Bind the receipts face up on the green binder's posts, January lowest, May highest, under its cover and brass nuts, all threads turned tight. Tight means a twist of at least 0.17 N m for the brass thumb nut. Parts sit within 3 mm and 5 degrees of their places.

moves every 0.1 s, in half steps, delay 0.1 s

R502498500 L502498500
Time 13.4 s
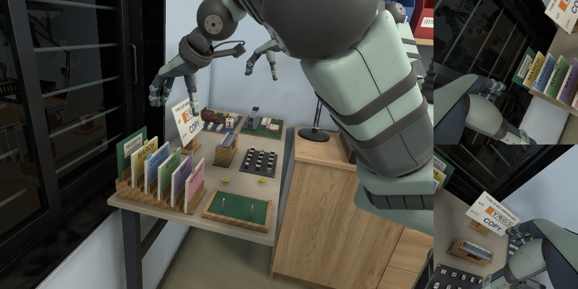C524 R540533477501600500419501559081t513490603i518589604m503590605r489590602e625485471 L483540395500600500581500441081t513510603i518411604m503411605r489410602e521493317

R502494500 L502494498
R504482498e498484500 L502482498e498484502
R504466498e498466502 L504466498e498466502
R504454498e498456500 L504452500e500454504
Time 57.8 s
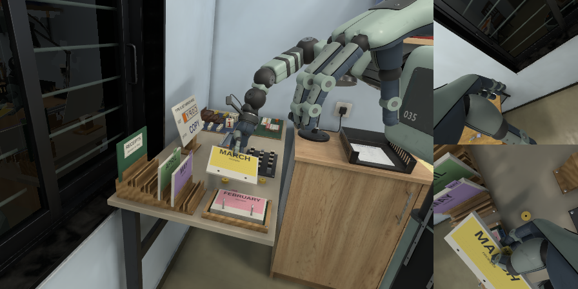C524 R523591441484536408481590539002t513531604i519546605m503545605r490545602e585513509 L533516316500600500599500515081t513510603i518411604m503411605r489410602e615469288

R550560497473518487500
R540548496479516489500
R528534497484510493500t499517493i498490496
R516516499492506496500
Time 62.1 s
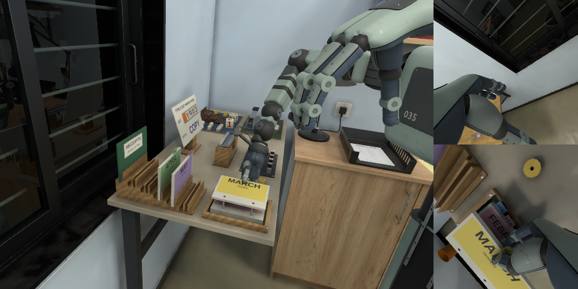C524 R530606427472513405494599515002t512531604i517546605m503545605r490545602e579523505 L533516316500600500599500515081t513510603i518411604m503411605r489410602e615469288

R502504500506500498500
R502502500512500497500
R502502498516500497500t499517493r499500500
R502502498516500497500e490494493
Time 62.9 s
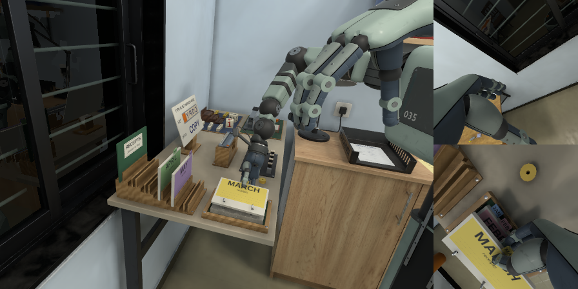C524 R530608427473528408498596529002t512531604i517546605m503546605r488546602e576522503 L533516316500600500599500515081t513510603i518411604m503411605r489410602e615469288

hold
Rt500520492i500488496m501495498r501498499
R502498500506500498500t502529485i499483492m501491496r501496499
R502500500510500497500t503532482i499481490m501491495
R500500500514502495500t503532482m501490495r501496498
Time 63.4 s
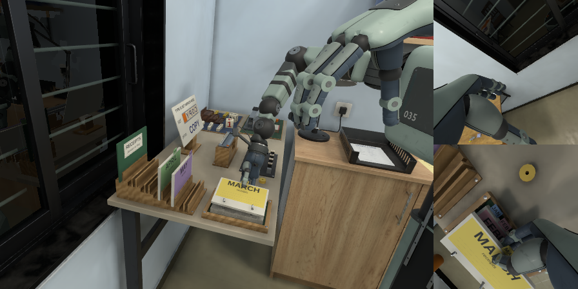C524 R530608427473530409499595532001t512531604i519545605m504545605r489545602e576521503 L533516316500600500599500515081t513510603i518411604m503411605r489410602e615469288

R502502500516502493500i497482491r501495498
R502500500519500491500i498481490
R502502498519500491500
R500502500516500493500
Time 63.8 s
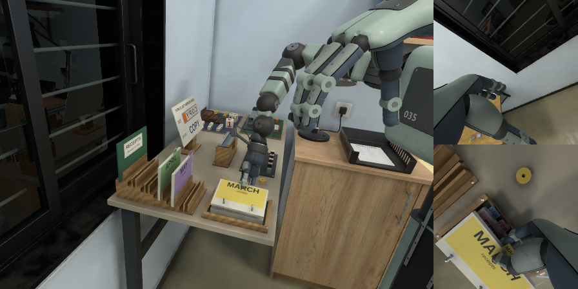C524 R530609427475543413504590543001t513532604i519546605m505545605r489545603e572519500 L533516316500600500599500515081t513510603i518411604m503411605r489410602e615469288

R502502500512500495500t502525488i497485493m499492496r501496498
R502500500t500509497i499495498m499497499r500498499
Rt499500500i498500500m500501500r500500499
Rt499500500i497501500r500501500
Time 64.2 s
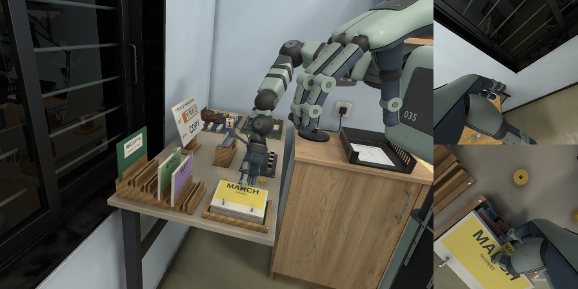C524 R530610428476550417507587549003t514531604i521546606m505546606r489546603e568516496 L533516316500600500599500515081t513510603i518411604m503411605r489410602e615469288

Rt499500500r500501500
Rt499500499i500500499m500501499r500501500
Rt499498499i500502499m501503499r500503500
Rt499496499i500504499m501504499r500503500
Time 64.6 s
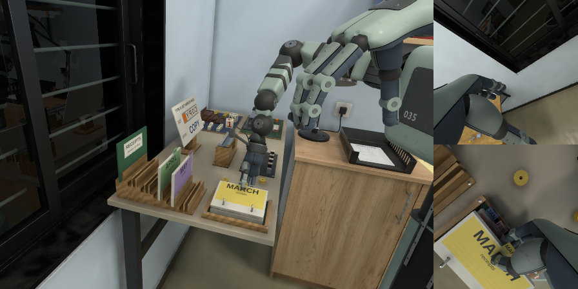C524 R530610428476550417507587549006t513529604i520548606m505548605r489548603e568516496 L533516316500600500599500515081t513510603i518411604m503411605r489410602e615469288

Rm501503500
Rt500499500i499502500m500501500
hold
Rm500499500
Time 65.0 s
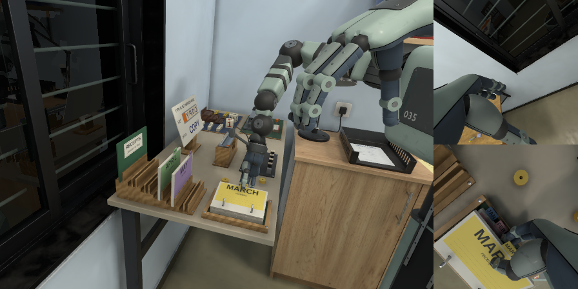C524 R530610428476550417507587550013t512527604i519552605m506551605r489551603e568516496 L533516316500600500599500515081t513510603i518411604m503411605r489410602e615469288

R502498502i500499500
R505498510
R507498518
R509498524
R511498527
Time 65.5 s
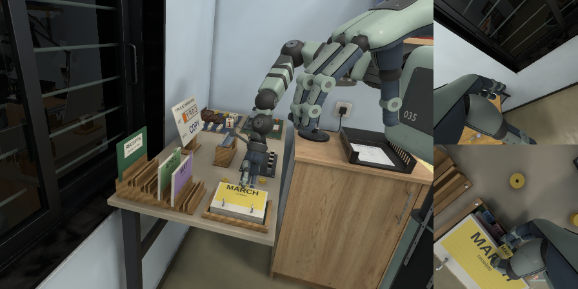C524 R530610430476550417507587550012t512527604i519552605m506551605r489551603e569516497 L533516316500600500599500515081t513510603i518411604m503411605r489410602e615469288

R511498527
R509494526502498500500t500497500i500503500m499503500r500505500
R505474526510492505500t500497501i499503500m498504500
R499452522518484509500m498503500r501504499
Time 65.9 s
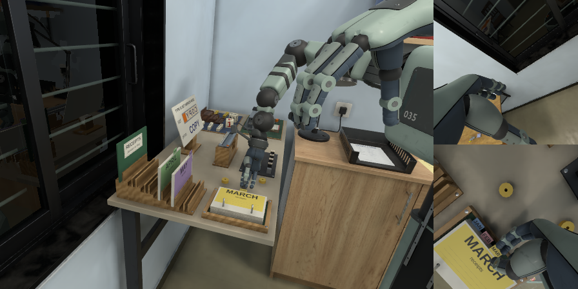C524 R532609436477551417506586551015t512526604i519553605m506552605r489553603e574516501 L533516316500600500599500515081t513510603i518411604m503411605r489410602e615469288

R485444515523480511500
R474446507525476513500m499500500
R466452500525474513500m499500500
R460458496525474513500
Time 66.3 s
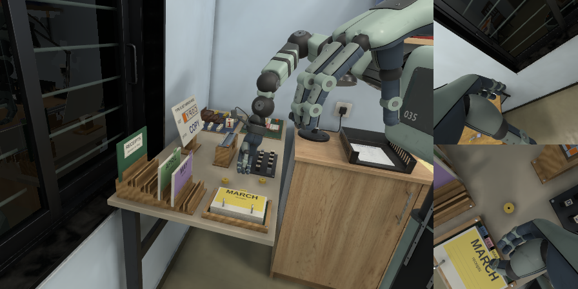C524 R528598439485562423489576564018t512524605i518555605m504554605r490556602e574509501 L533516316500600500599500515081t513510603i518411604m503411605r489410602e615469288

R458460496525476513500
R460460496525476513500e472470462
R460460496525476513500
R460462496525474513500
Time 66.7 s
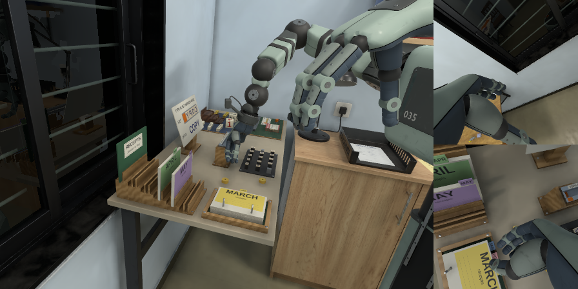C524 R519590439492575434470561573018t512524605i518555605m503554605r490556602e568501493 L532516316500600500599500515081t513510603i518411604m503411605r489410602e615469288

R460462494525474513500
R460466494525474513500
R458470494525476515500
R458474494525476515500
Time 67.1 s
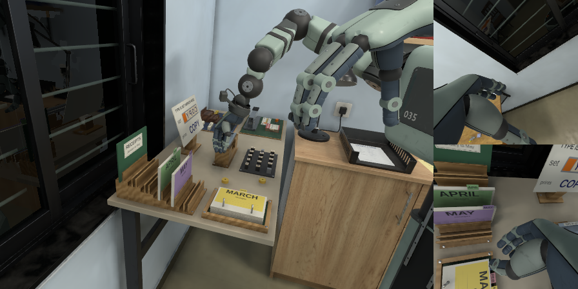C524 R510583438495585448450543575018t512524605i518555605m503554605r490556602e564494485 L533516316500600500599500515081t513510603i518411604m503411605r489410602e615469288

R460476492525476513500
R460480492525474513500
R460484492525474513500
R460486492525476513500
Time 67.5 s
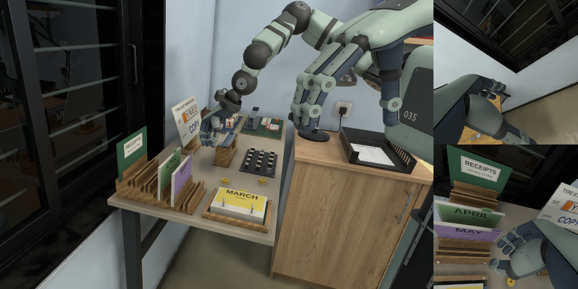C524 R500579437494593464433523570018t512524605i518555605m503554605r490556602e560490476 L533516316500600500599500515081t513510603i518411604m503411605r489410602e615469288

R460490490525476513500
R460494490525474515500
R461498488525474515500
R459502488525476515500
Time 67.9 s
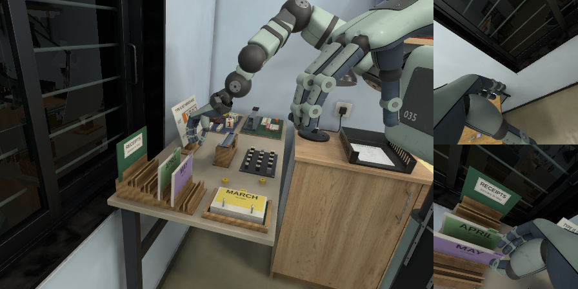C524 R491577436490598481419503558018t512524605i518555605m503554605r490556602e557488467 L533516316500600500599500515081t513510603i518411604m503411605r489410602e615469288

R459506488523476513500
R461508488525476513500
R461512488525476513500
R463514488523476513500e486526469
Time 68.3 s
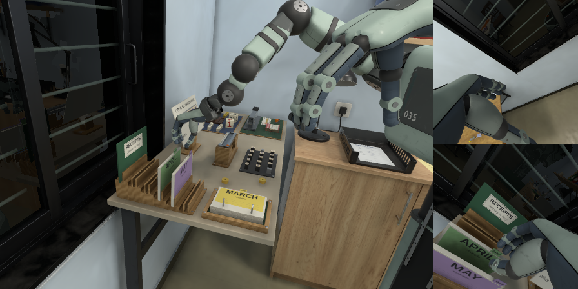C524 R481579433482598498410485541018t512524605i518555605m503554605r490556602e553490458 L533516316500600500599500515081t513510603i518411604m503411605r489410602e615469287

R470512490517480511500e487526479
R478508493514486509500
hold
R498500500502498502500
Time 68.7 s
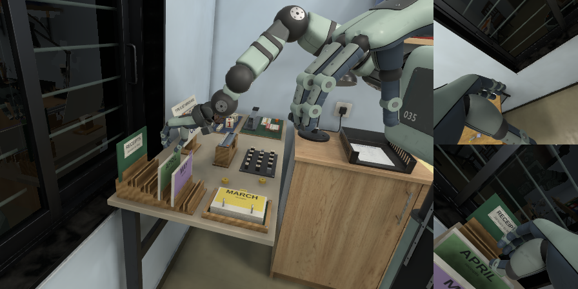C524 R475581431475597507407474527018t512524605i518555605m503554605r490556602e551494453 L533516316500600500599500515081t513510603i518411604m503411605r489410602e615469288

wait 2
R504498500
hold
R502504502
R502514502
R504524502
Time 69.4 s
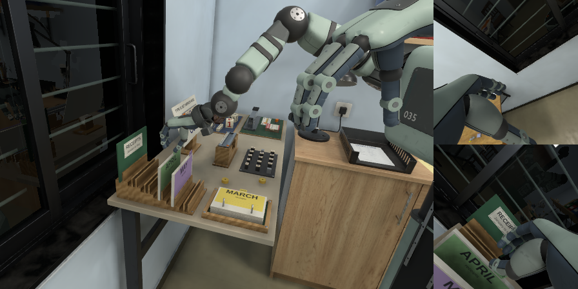C524 R475582431475597507407474526018t512524605i518555605m503554605r490556602e551495452 L533516316500600500599500515081t513510603i518411604m503411605r489410602e615469288

R502528502
R502526502
R502526502
R502522502
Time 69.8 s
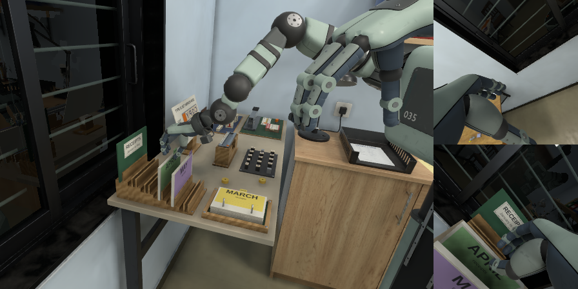C524 R475588432475597507407474526018t512524605i518555605m503554605r490556602e549499451 L533516316500600500599500515081t513510603i518411604m503411605r489410602e615469288

R504520500
R502514500
hold
hold
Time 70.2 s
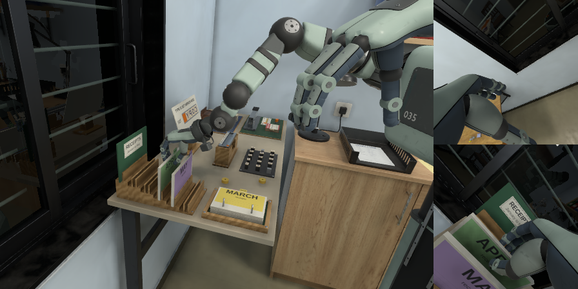C524 R475592432475597507407474526018t512524605i518555605m503554605r490556602e549502450 L533516316500600500599500515081t513510603i518411604m503411605r489410602e615469288

Rt500502500i500499500m500498500r500499500
Rt500506500i500496500m500495500r500496500
Ri500496500m500495500
Rt500505500i500495500m500495500r500496500
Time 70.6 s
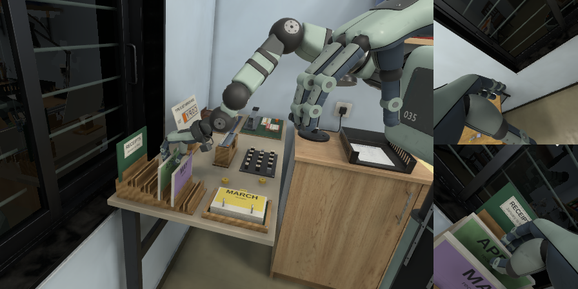C524 R475592432475597507407474526012t512527605i518553605m503551605r490553602e549502450 L533516316500600500599500515081t513510603i518411604m503411605r489410602e615469288

Rt500505500i500495500m500495500r500496500
Rt500505500i500495500m500495500r500496500
Rt500500499i500495500m500500499r500496500
Rt501505498i499498499m500498499r500494500
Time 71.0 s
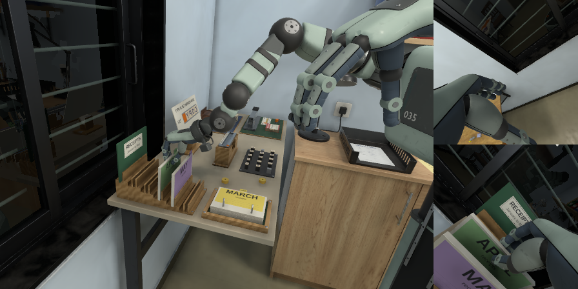C524 R475592432475596507407474526005t512530605i518548606m503547606r490549602e549502450 L533516316500600500599500515081t513510603i518411604m503411605r489410602e615469288

Rt501512496i499496498m500496498r500493500
Rt502519493i499493497m500494498r500498499
R504496502t502520493i499492497r500496498
R504482502r501495498
R502460502t502518493r501496498
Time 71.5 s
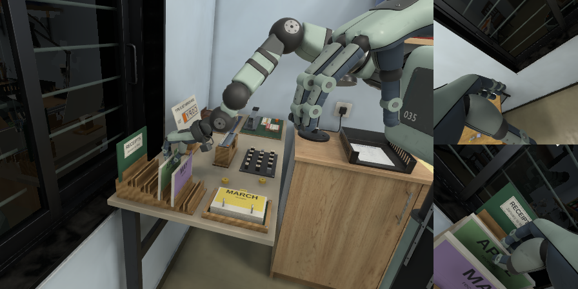C524 R475592432475597507407474526003t512532604i517546605m503547606r489547603e549502450 L533516316500600500599500515081t513510603i518411604m503411605r489410602e615469288

R502434500m501494497r501495498
R502414500
R502406502500500500500
R504408502i500490496m500496498r500499500
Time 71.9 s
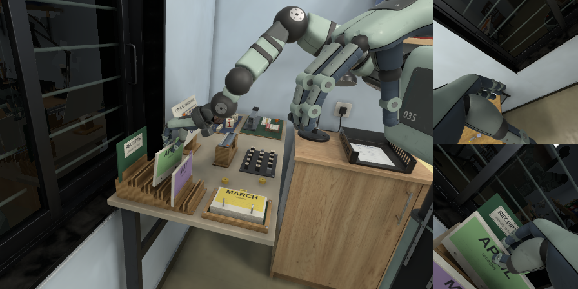C524 R475580432475596507407474526002t513532605i517547605m503546605r490545602e551493452 L533516316500600500599500515081t513510603i518411604m503411605r489410602e615469287

R504406500
R504410502498502498500
R516430505488508493500e523468523
R530456510479514489500
